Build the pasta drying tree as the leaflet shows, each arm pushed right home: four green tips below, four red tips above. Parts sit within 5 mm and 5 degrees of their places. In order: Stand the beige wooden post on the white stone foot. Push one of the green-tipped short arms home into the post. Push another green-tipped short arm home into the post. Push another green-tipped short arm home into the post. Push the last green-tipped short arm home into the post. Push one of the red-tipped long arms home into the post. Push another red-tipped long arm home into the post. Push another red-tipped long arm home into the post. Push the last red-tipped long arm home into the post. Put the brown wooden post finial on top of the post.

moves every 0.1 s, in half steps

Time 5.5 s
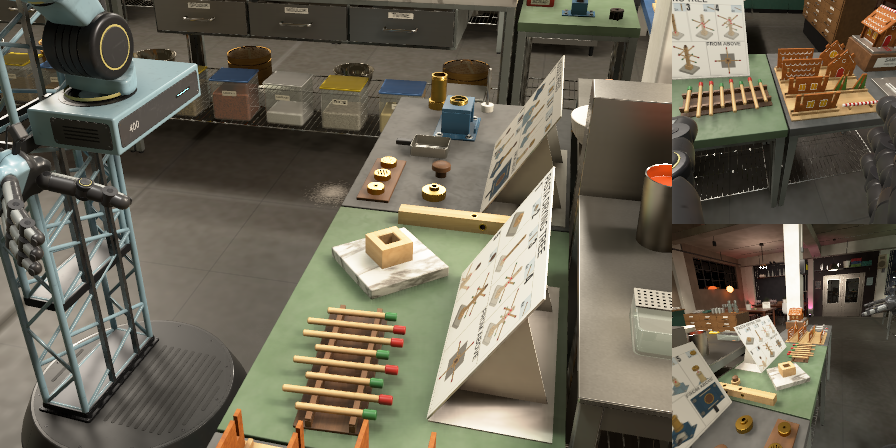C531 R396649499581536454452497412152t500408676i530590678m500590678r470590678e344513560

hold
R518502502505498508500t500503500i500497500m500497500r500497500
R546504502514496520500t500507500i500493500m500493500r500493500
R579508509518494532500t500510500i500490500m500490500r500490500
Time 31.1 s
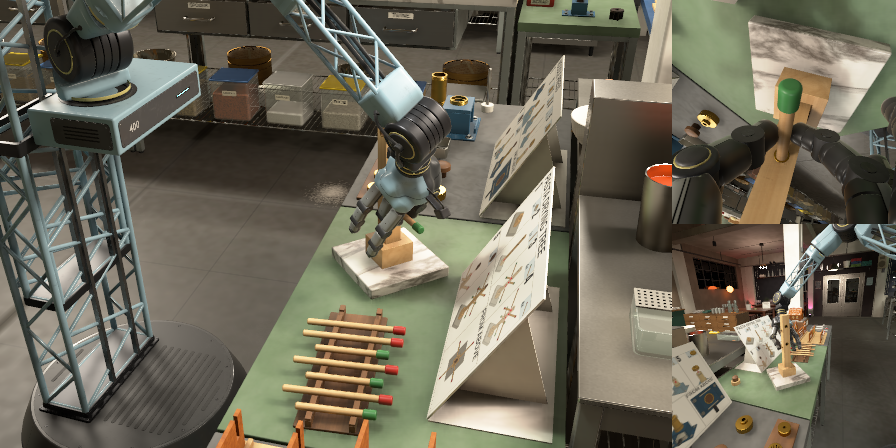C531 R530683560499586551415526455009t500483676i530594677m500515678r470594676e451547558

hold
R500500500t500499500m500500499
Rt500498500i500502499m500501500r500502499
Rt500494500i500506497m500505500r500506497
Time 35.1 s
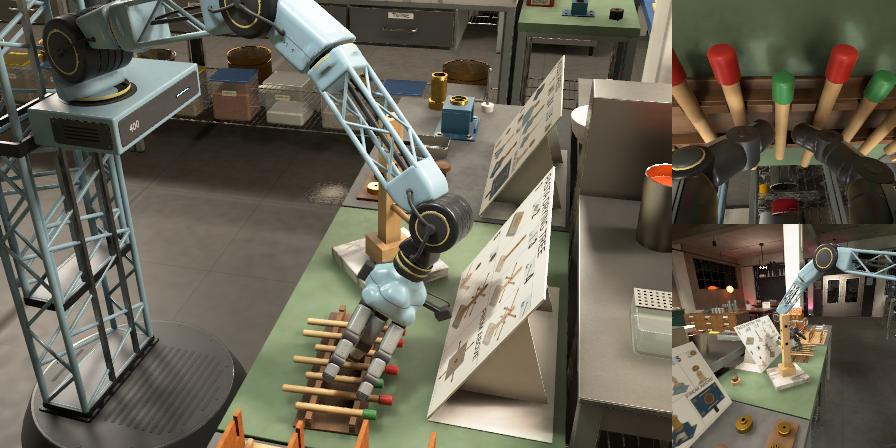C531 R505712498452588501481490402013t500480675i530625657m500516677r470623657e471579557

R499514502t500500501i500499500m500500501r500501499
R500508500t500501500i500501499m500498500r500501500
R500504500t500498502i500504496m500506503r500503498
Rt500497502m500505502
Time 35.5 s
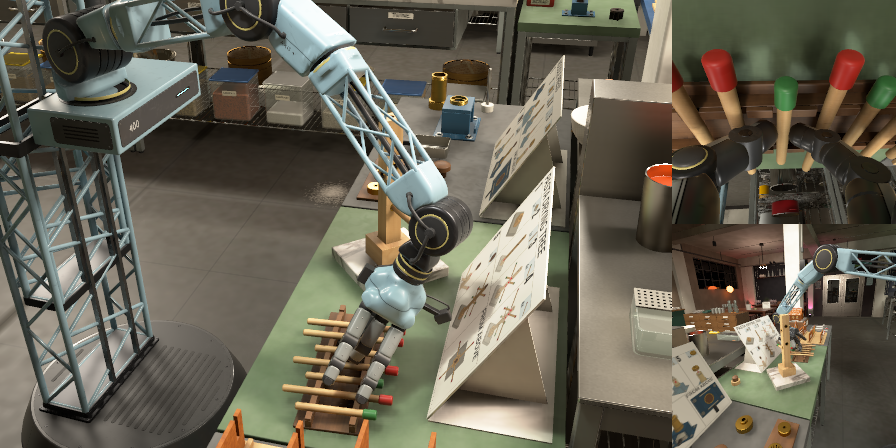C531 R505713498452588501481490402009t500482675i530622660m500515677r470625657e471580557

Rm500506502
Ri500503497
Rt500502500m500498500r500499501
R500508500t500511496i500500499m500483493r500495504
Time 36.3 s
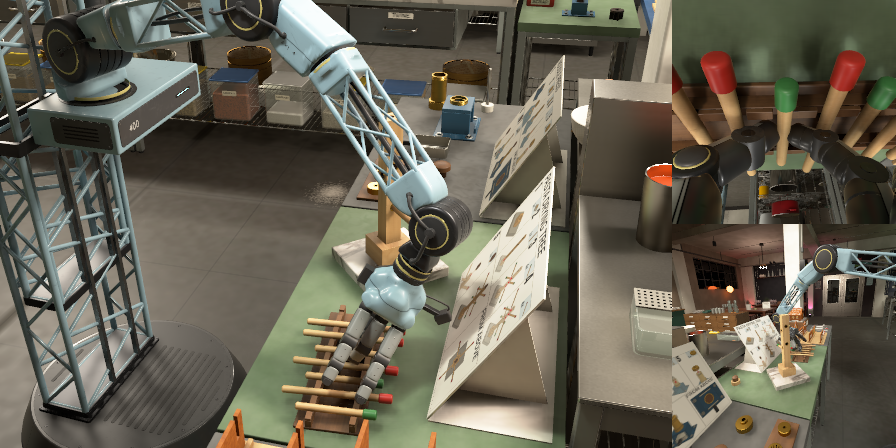C531 R505713498452588500481490402005t500484675i530616664m500513676r470615665e471580557

R501508510r500492506
R504508521i500492506r500492505
R505508531r500492505
R506508536
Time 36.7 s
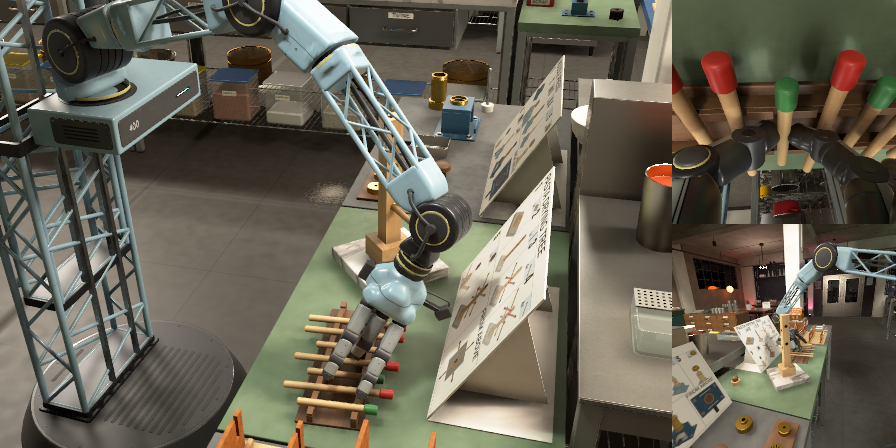C531 R506713501452588500480489403005t500485675i530616665m500513676r470605671e472579559

R505508538r500493504
R505508538
R504508535
R505508526
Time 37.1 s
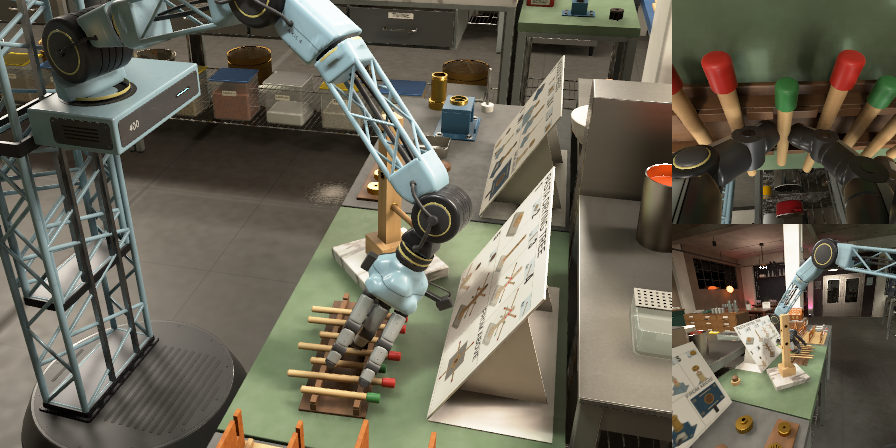C531 R507713508452588500480489403005t500485675i530616665m500513676r470600674e473577563

R503508518r500498501
R502508513
hold
hold
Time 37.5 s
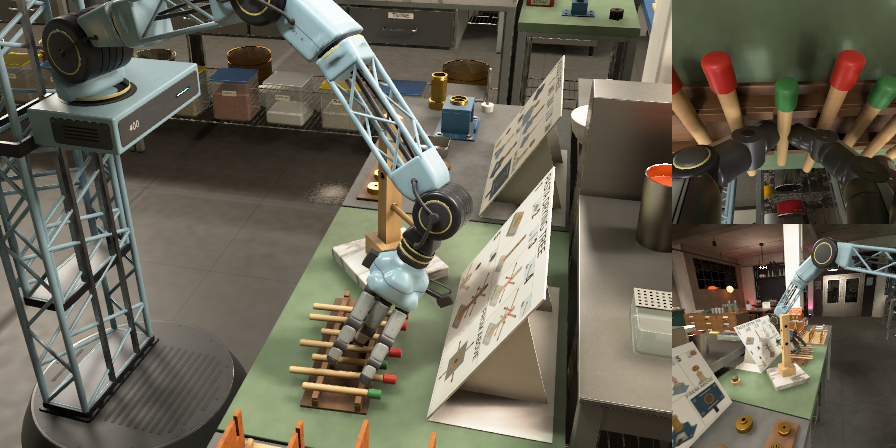C531 R508713509452588500480489403005t500484675i530616665m500513676r470598675e474576564

hold
R498492503
R501476506503498499500
R510452511500494493500e482452506
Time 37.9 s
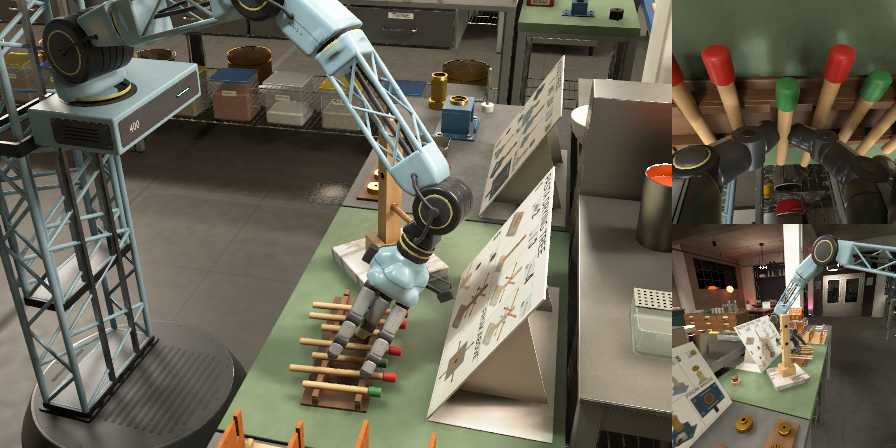C531 R508710510453588500482490402005t500484675i530610669m500513676r470598675e473574564

R522436521498490485500t500519492i500496502m500472486r500498500
R548432532495484474500t500513495i500497502m500480491r500497501
R574440540494478468500t500509496m500485494r500497501
R595448532493478465500i500497502r500497501
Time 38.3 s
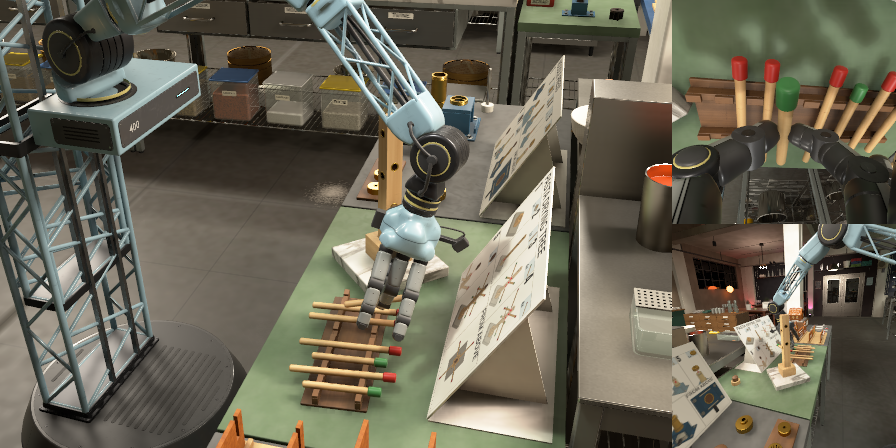C531 R521697516472595491492488401006t500484675i530607671m500513677r470595676e468557571

R606454523494484468500t500512495i500500499m500481492
R602464532493492472500t500515494i500501499m500478490r500499500
R592476552490498478500t500517492i500499500m500475487r500501500
R577486580486502480500t500519491i500495503m500472485
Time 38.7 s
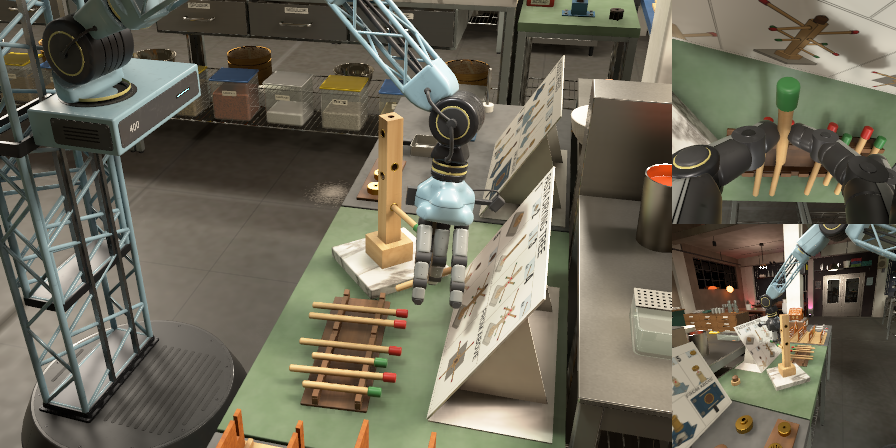C531 R542690524490598483495482402005t500484675i530605671m500513677r470594676e468552578

R562490601483504482500t500521490m500469483e522476591
R548490616481504489500i500495502e521476607
R535488622483502494500i500498501m500468483e519480615
R524484625484496500500t500519491i500497501m500471485e513482613
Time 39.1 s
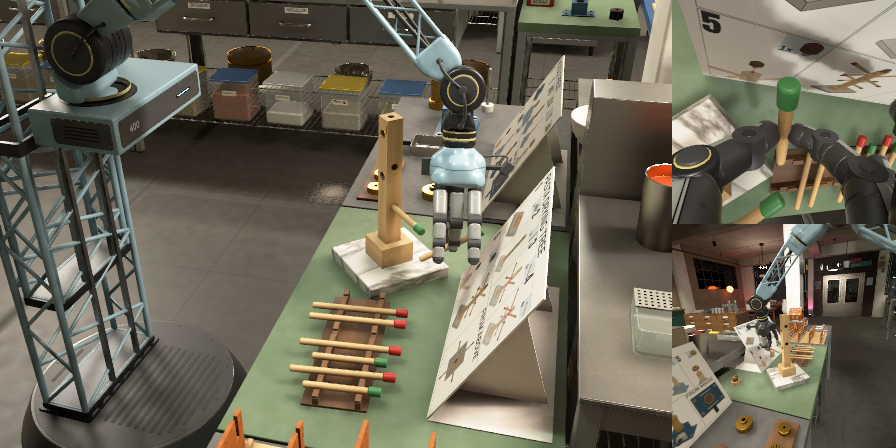C531 R553688549497596471492471405005t500485675i530600674m500513677r470595677e473547599

R513478625487492506500t500521490i500496501m500468483
R501472625490486513500i500497501
R494468621492480521500i500497501
R491468607494474529500
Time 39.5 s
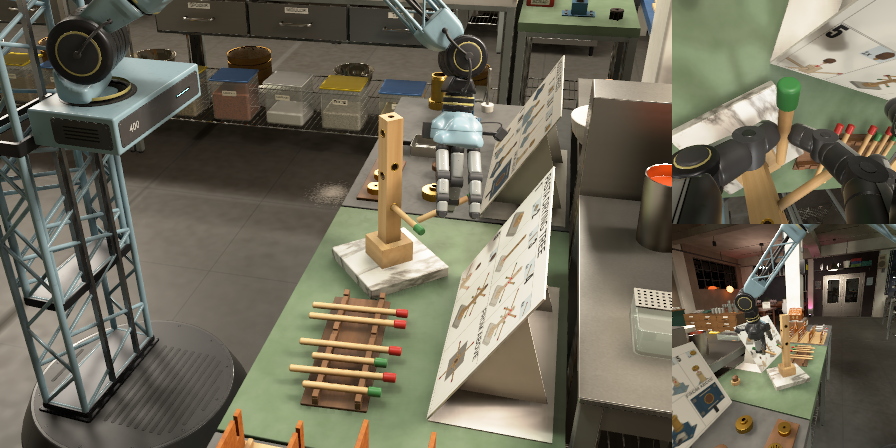C531 R553681575491593464507464407005t500485675i530596676m500513677r470595677e474543619

R488472589497472536500
R488482561498470541500
R488490535500470542500
R484498511500476538500
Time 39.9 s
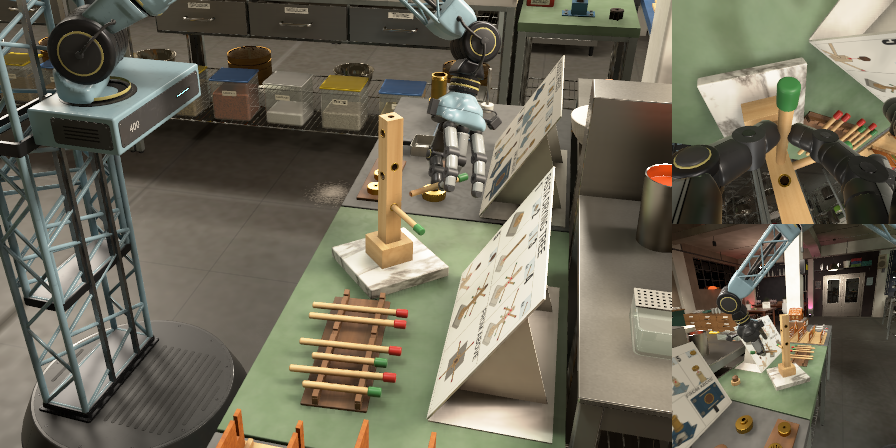C531 R551677586474587459536469412005t500485675i530595676m500513677r470595677e476547626

R480502495501484529500
R486502492502492515500
R496502495501496506500t500519491m500471485r500499500
Rt500513494i500497501m500479490r500497501
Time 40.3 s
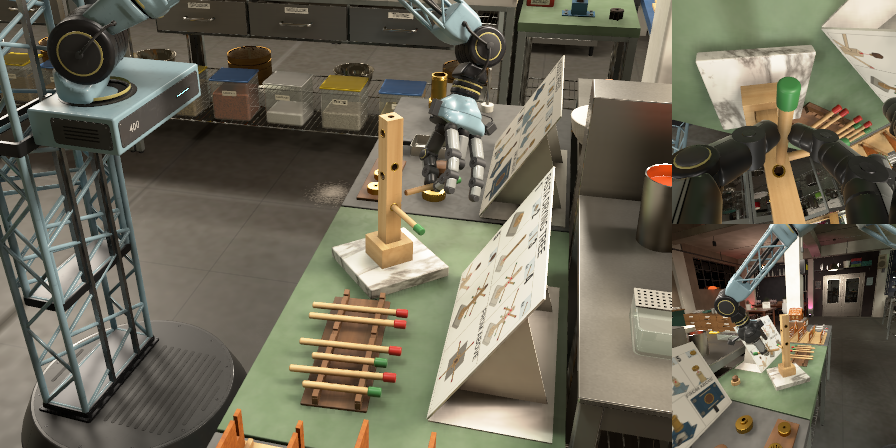C531 R548678586468585458544474414005t500485675i530595676m500513677r470594677e478550625

Rt500508497m500486495
R498498499i500498501r500499500
R496492500500502500500i500501500m500486494r500501500
R491488499r500502499
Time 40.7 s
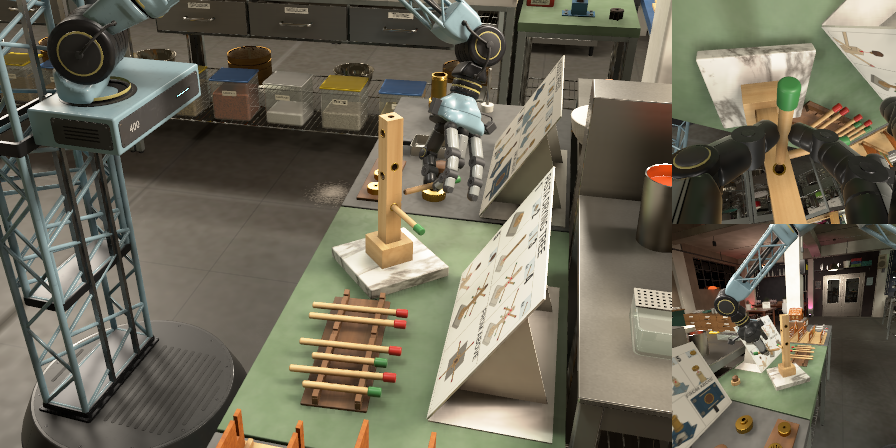C531 R548677586467585458543474414006t500484675i530593677m500513677r470593677e478550625

R488492497
R487496494
R490498494
R488498493
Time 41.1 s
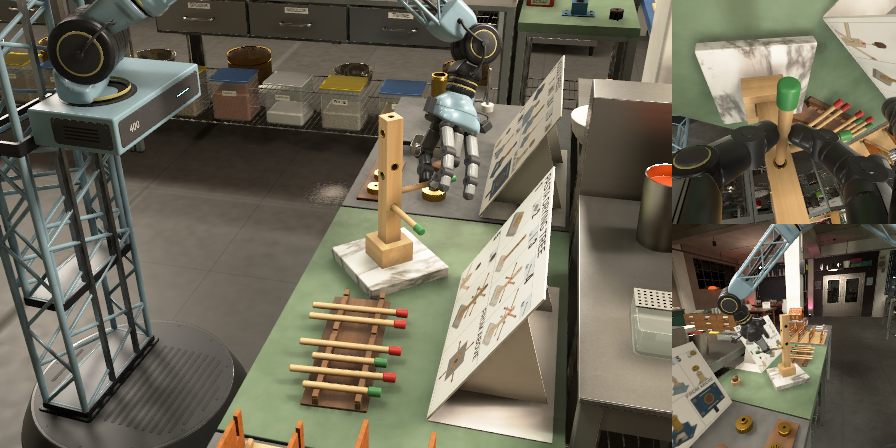C531 R545676585467585458543474414006t500484675i530594677m500513677r470594676e477548625

R485500493
R482500491e492488490
R478500489
R475502487
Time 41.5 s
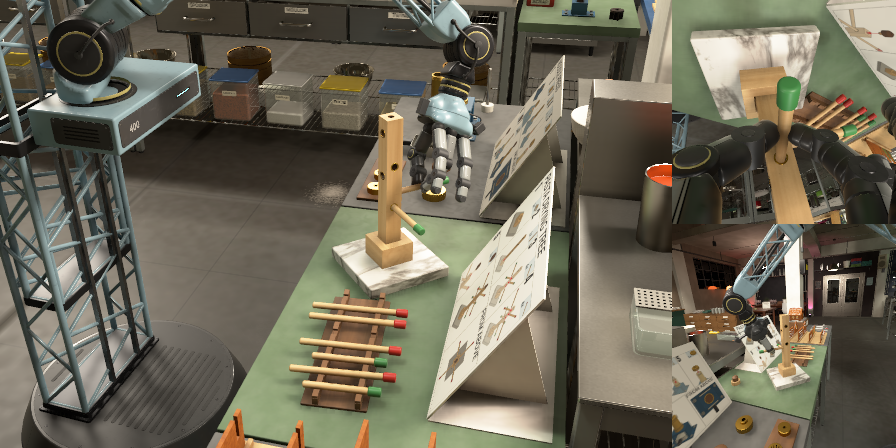C531 R541676583467585458543474414006t500484675i530594677m500513677r470594676e475545624

R475500487
R478500489
R486500492
R495500497
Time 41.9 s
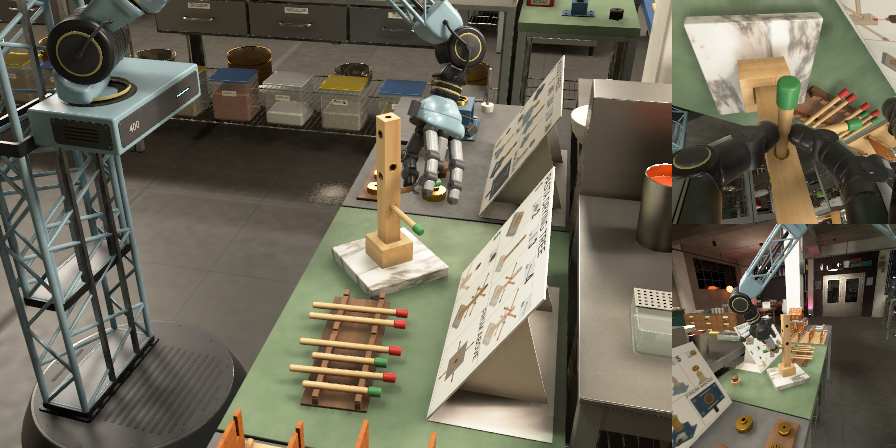C531 R537676581468585458543474414006t500484675i530594677m500513677r470594676e473543623

Rt500510496i500501500m500484493r500501500
Rt500513495m500480491
Rt500508497i500499500m500488495r500499500
R500500500t500503499i500499500m500496498r500499500
R500498500t500499500m500501500
hold
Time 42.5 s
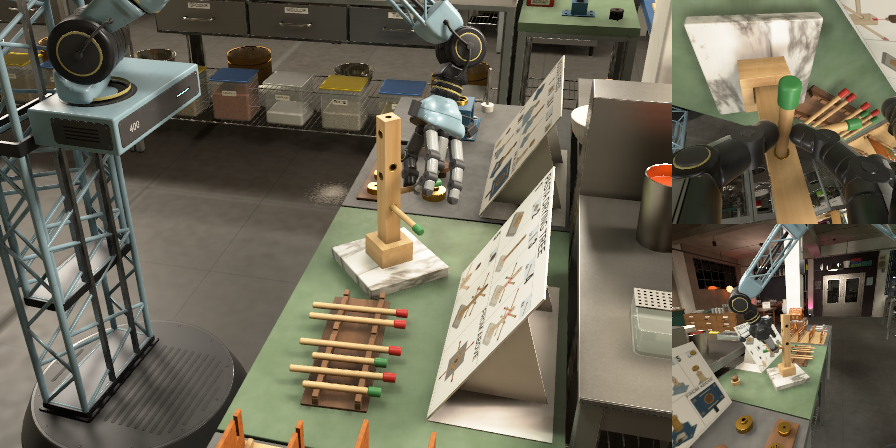C531 R537676581467585458543474414009t500483675i530594677m500515678r470594676e473543623

Rt500499500
Rt500499500m500500499
Rt500497500m500503500
R499498502t500495500m500505500
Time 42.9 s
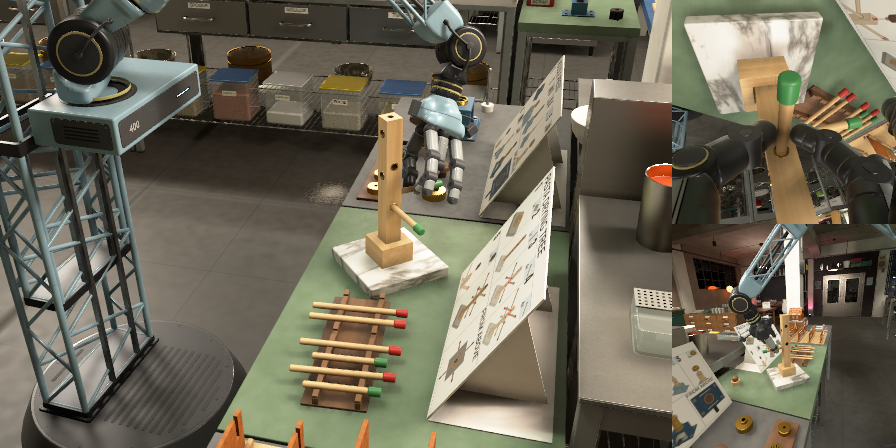C531 R537676581467585458543474414013t500481676i530594677m500517677r470594676e473543623

Ri500504498r500504498
R501492503i500516492r500517491
R498484503i500517491r500520489
R497474505i500516490r500516490
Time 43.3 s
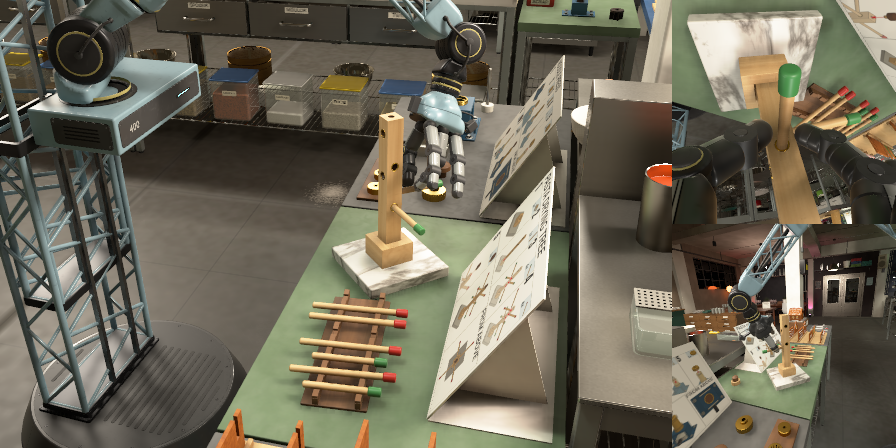C531 R537674582467585458543474414019t500477676i530609669m500520678r470610668e472541624

R497466505501500498500i500516489m500501500r500513491
R503462495503502495500i500513490r500511492
R510464476506504490500i500509493r500508494
R526474443513506480500r500504496
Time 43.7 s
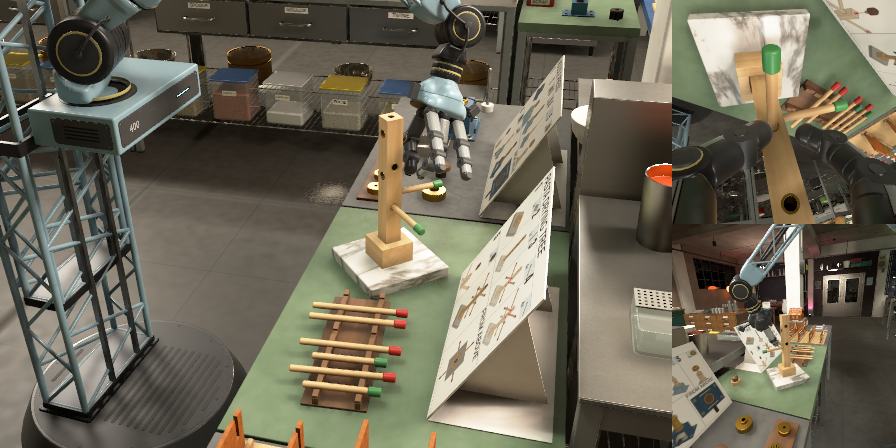C531 R539666579472588461541474412020t500477676i530624658m500521678r470623659e468536622

R536486414519510469500r500502498
R541496391521512461500
R537506382523512455500e469480413
R520518379522514453500e465478420
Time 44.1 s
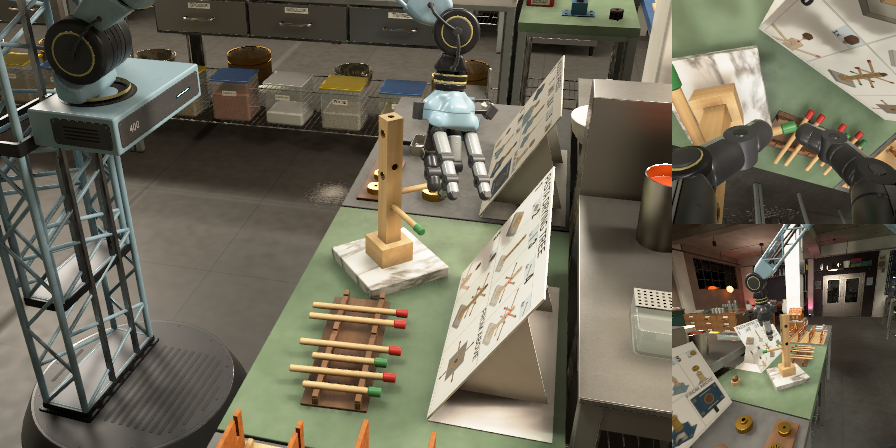C531 R547667556495597476526478406020t500477676i530624657m500521678r470625657e463532606

R499526380517516449500e462476432
R466536390510516450500e453470436
R441542405501516452500e445470433
R431550411499522464500e462486439
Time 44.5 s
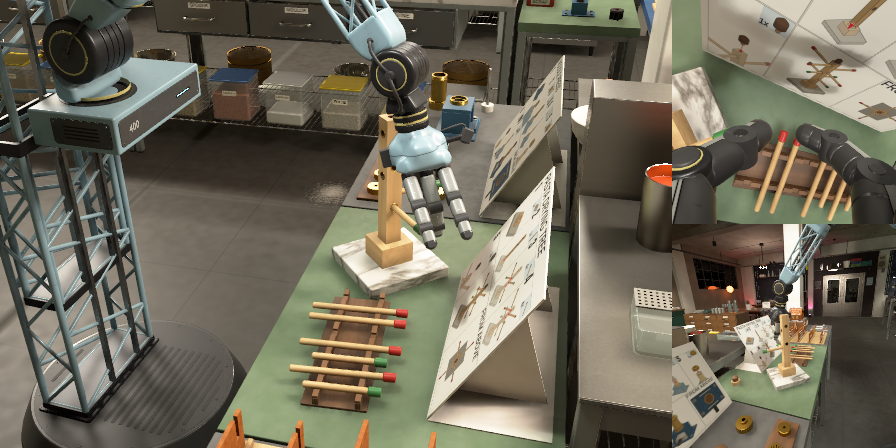C531 R539675534525595480507477403020t500477676i530624657m500521678r470625657e454527592

R429560409500528481500e491512450
R433566407505530508500e521536461
R432564409511528532500e546560467
R437554412513522548500e558578467
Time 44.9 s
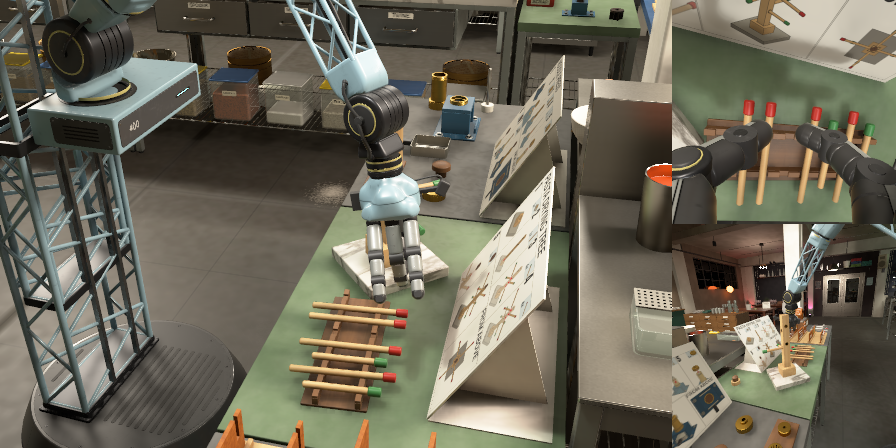C531 R523688515511597481489482402020t500477676i530624657m500521678r470625657e456534583

R440548418514518553500e560592464
R445544424514516553500e557604453
R450542432514514551500e541606433
R455542435513510548500e523610416
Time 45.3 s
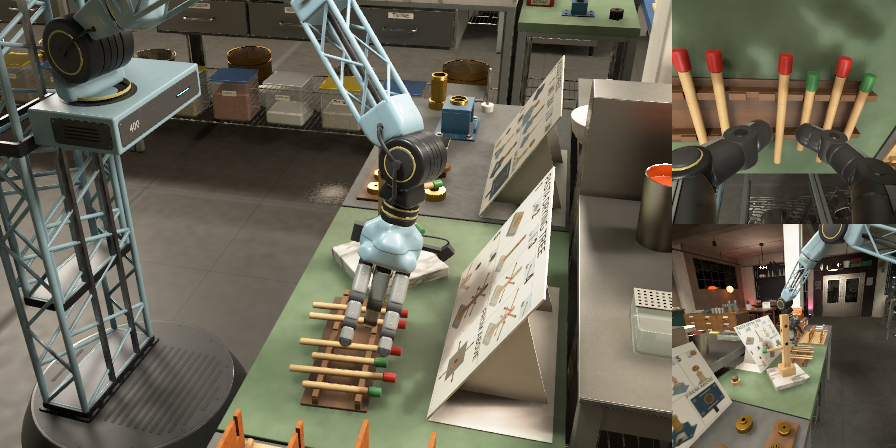C531 R511697500474596493484488402020t500477676i530624657m500521678r470625657e466554571

R459544440512510542500e516616416
R467552451509508536500e520618437
R475550468505504526500
R488528485
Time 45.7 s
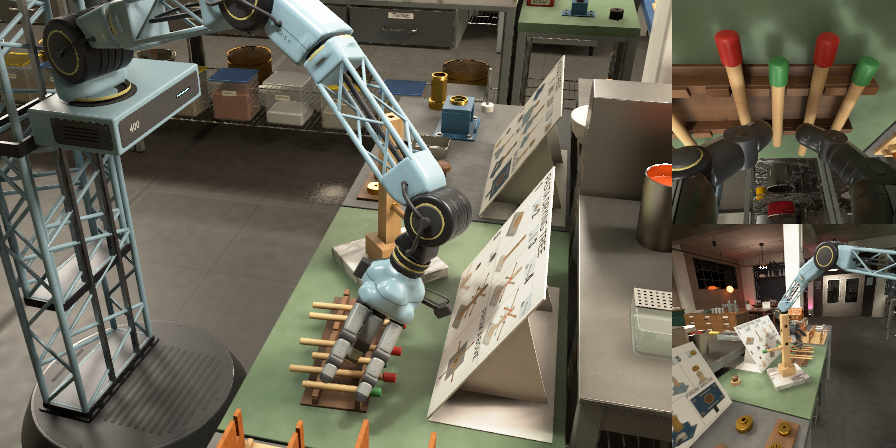C531 R504707492453588501481491402020t500477676i530624657m500521678r470625657e470577558

R496506495500500504500
hold
hold
hold
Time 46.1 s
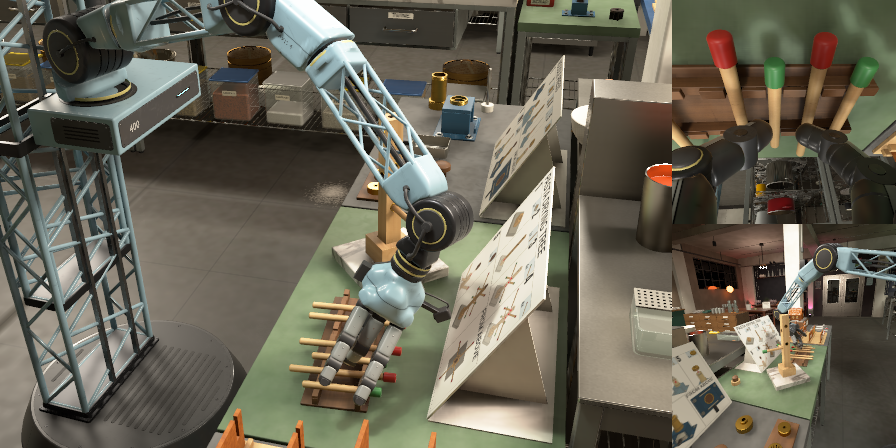C531 R504707491452588500481490402020t500477676i530624657m500521678r470625657e470579557

R500504507
R500510512t500503500m500497500
R501516510t500505499i500499500m500493498r500498502
R501516503t500501500i500500499m500500501r500501500
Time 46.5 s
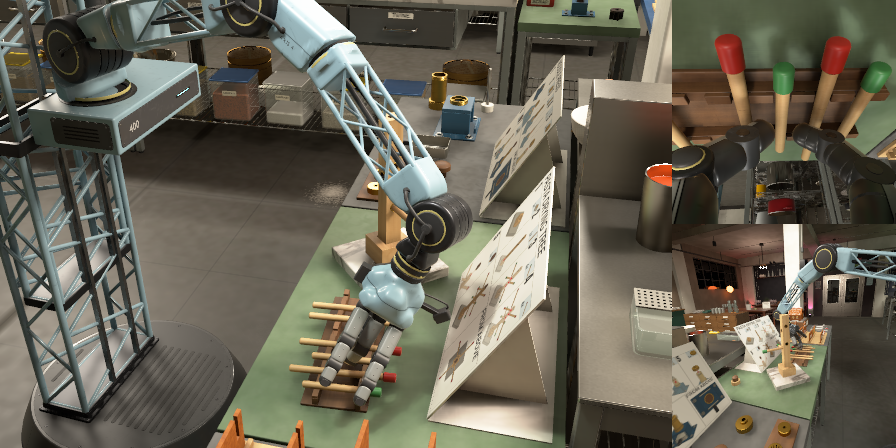C531 R504709493452588500481490402014t500480675i530623658m500517677r470624657e471579558

R500516500t500501501i500501499m500499501
R500516500t500506498i500499502m500491497r500498501
R499514502t500500501i500501500m500499500r500499500
R500512500r500502498
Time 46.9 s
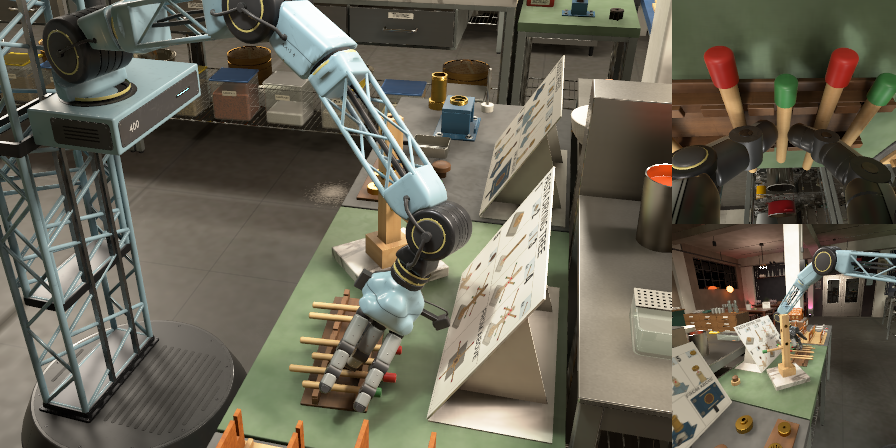C531 R504712493452588500481490402009t500482675i530624658m500515677r470620661e471582557

R500508500t500498501m500505502
Rt500498501r500505496
Rt500497501r500504496
Rm500504502r500502498
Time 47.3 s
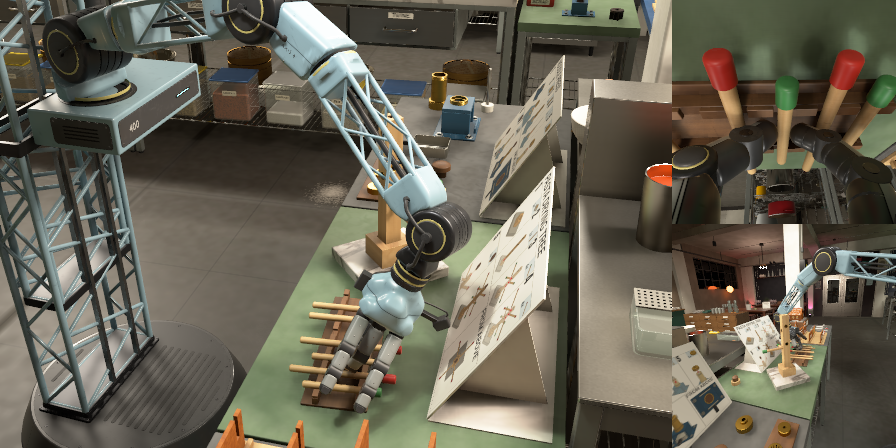C531 R504713493452588500481490402010t500482675i530625657m500516677r470624657e472582557

Rt500498501m500501501
R499508502t500499501m500497501
R499512502m500496500
Rt500502499m500496498
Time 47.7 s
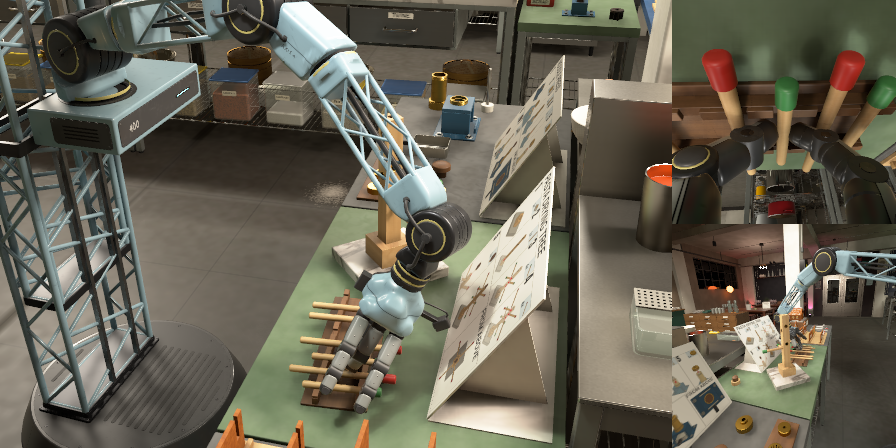C531 R504713493452588500481490402008t500483675i530625657m500514678r470625657e472583557

R499508502t500511495i500497503m500484492r500494505
R499496502t500519491i500493506m500472485r500493506
R498480503t500521490i500492506m500468482r500493506
R493458515498494492500t500519492i500492506m500471485r500492506e492436525
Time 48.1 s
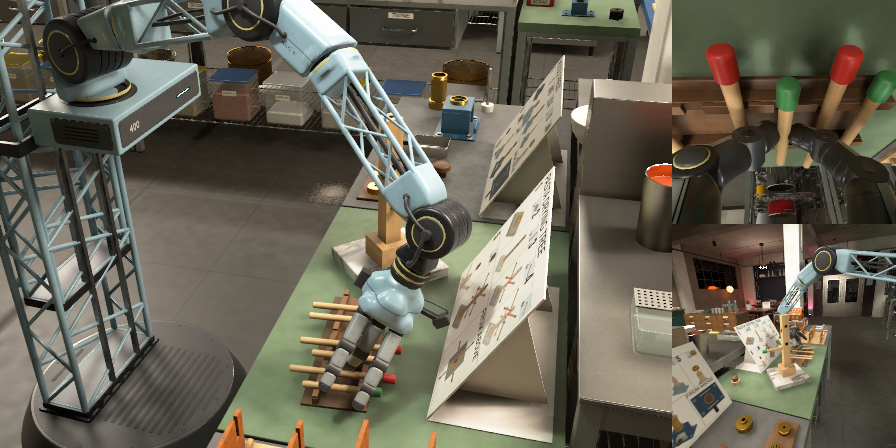C531 R504711493453588500482490402005t500485674i530617663m500513677r470618663e471581558

R488444530496488483500t500513495i500492506m500479491r500492506
R483444543492480479500t500510496i500492505m500483493r500492506
R480456549490476478500t500512495i500492505m500479491r500492505
R479464553490474478500t500515494i500492505m500475488r500492505
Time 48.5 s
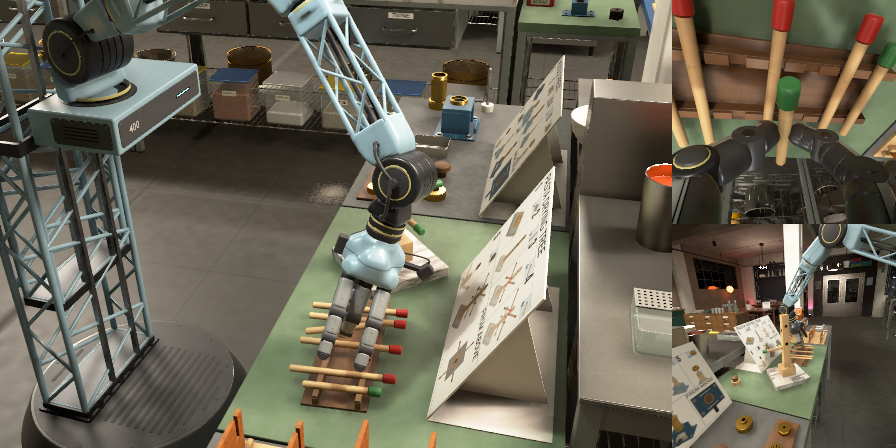C531 R501701502468594488495486401006t500484675i530608669m500513677r470607670e466557568

R477466556489474477500t500517492i500492505m500472485r500493504
R471466562487468476500t500519491i500492505m500469483r500493504
R470464568487462476500t500521490i500493504m500468482
R468462574487458476500r500496502
